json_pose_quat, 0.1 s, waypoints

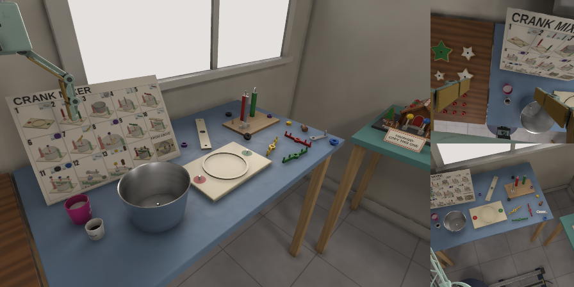R 786 122 240, 0 0 -100, 0 -100 0, 176. Base. Camera 176 115 488, 64 -57 -51, -65 -76 3
{"arm": {"position": [0.786, 0.122, 0.240], "rotation": [0.002, 1.000, 0.000, 0.000], "gripper": 0.176}, "base": [0.000, 0.000, 0.000]}

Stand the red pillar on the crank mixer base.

{"arm": {"position": [0.786, 0.121, 0.240], "rotation": [0.000, 1.000, 0.000, 0.000]}, "base": [0.001, -0.042, -0.025]}
